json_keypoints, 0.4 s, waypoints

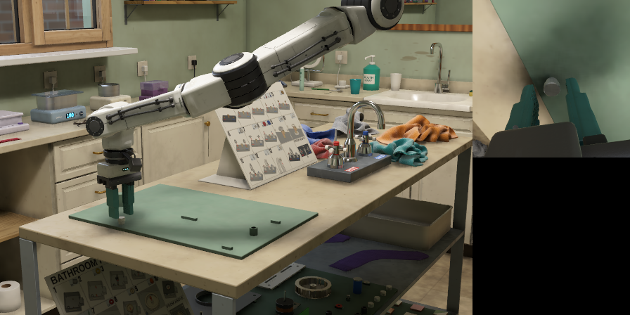R 888 189 42, 0 0 -100, -47 -88 0, 31. Base. Camera 190 1589 529, 27 -94 -23, -96 -28 0
{"arm": {"points": [887.5, 188.9, 162.3, 899.7, 211.7, 42.4, 875.3, 166.3, 42.3]}, "base": [0.0, 0.0, 0.000]}

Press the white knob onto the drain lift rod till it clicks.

{"arm": {"points": [887.7, 188.0, 147.9, 899.8, 210.9, 27.9, 875.5, 165.5, 27.9]}}
